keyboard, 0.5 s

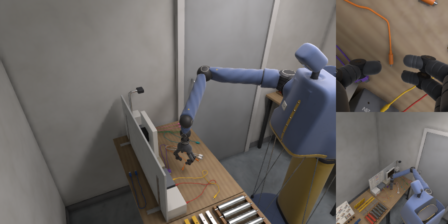R 81 1317 1288, -3 100 -4, 89 1 -46, 34, tips 0 -29 159, 15 28 160, -15 27 160. Base. Camera 1389, -2 56 83, 100 3 0

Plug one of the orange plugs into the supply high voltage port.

> a2 f8 s3 x6 thumb 0 4 0 index 0 -4 0 middle 0 -4 0
